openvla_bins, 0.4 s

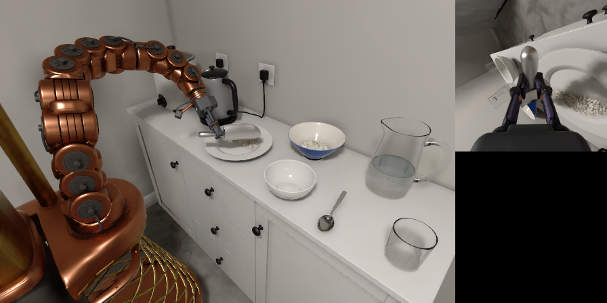R -33 -64 901, 47 88 -10, -16 20 97, 17. Camera 570, -7 -82 -57

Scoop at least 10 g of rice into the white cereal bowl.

129 135 133 128 128 128 0
